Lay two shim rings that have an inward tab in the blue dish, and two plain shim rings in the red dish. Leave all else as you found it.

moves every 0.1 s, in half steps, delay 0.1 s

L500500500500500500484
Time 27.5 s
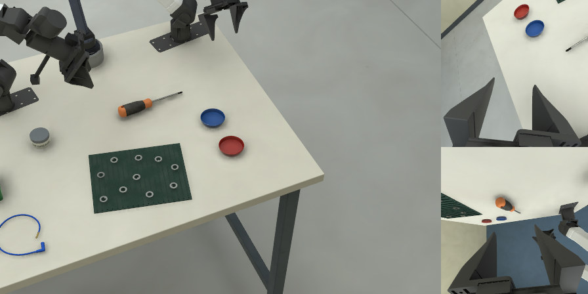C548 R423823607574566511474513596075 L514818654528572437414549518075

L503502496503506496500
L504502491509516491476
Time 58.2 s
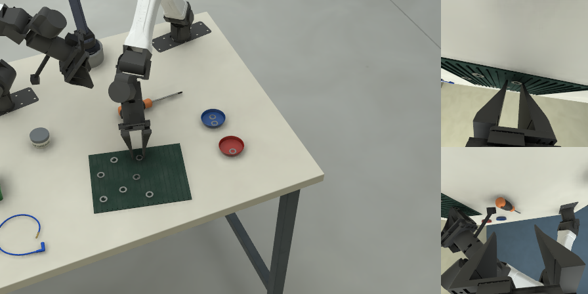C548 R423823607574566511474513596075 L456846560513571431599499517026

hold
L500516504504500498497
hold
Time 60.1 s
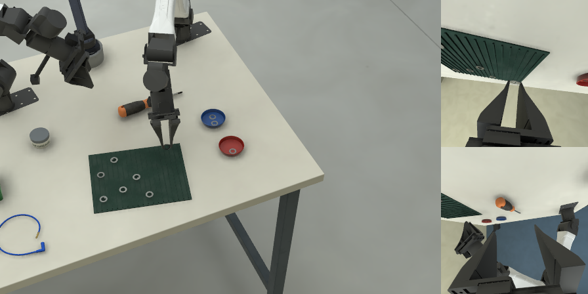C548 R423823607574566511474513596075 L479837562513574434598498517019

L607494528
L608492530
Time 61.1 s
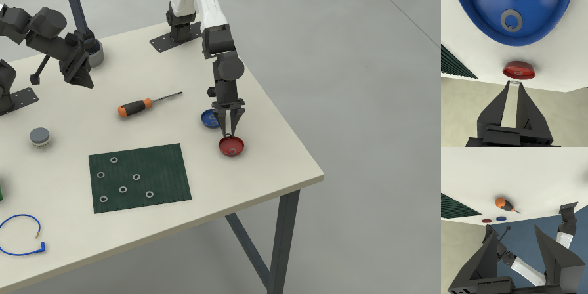C548 R423823607574566511474513596075 L518840574512574433599498516019

hold
L502508504
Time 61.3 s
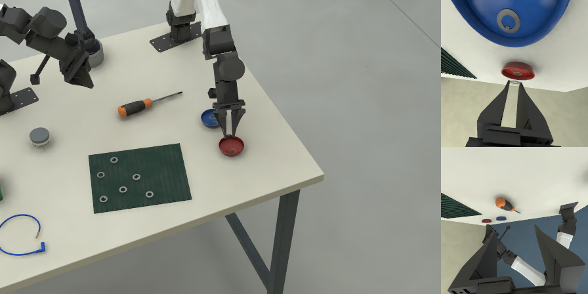C548 R423823607574566511474513596075 L518840574513573433599498516019

L502508504
hold
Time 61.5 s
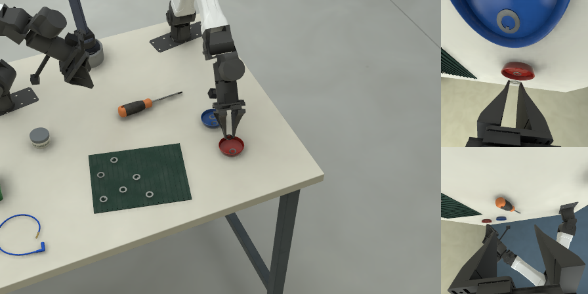C548 R423823607574566511474513596075 L518840574513573433599498516019

hold
L505516504
L507526505
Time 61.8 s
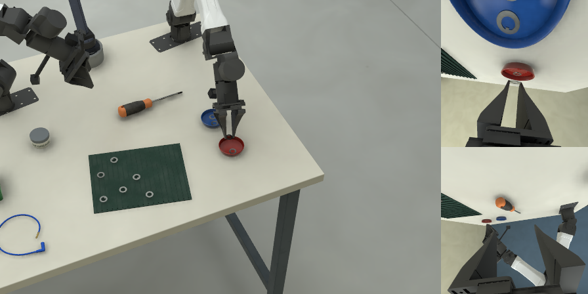C548 R423823607574566511474513596075 L518840574513573433599498516019

L507534505
L506534503
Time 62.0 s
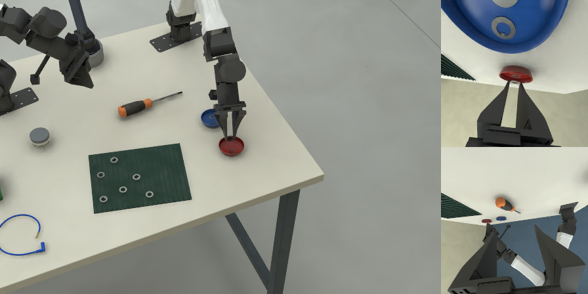C548 R423823607574566511474513596075 L519843574513573433599498516019

L503528501
L501520502
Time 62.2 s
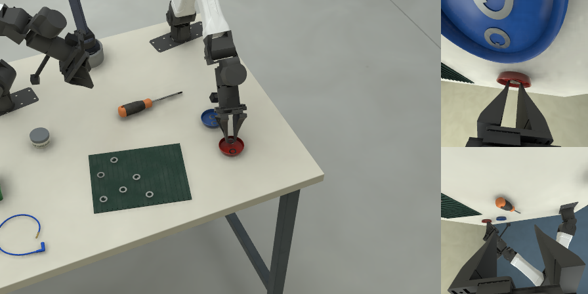C548 R423823607574566511474513596075 L520846575513573433599498516019

hold
hold
